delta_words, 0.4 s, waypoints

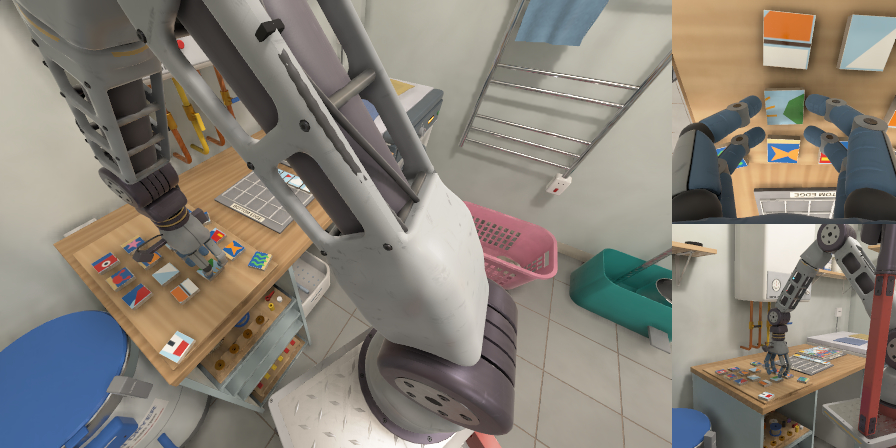R -310 495 317, 1 100 0, -85 1 52, 42, tips 18 -29 146, 18 29 146, -18 29 147, -18 -29 147. Base. Camera 1345, 0 75 66, 100 0 0

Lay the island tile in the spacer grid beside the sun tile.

R right 1 down 6 away 2 tipaway 0i500500500m500500500r500500500 B500500500
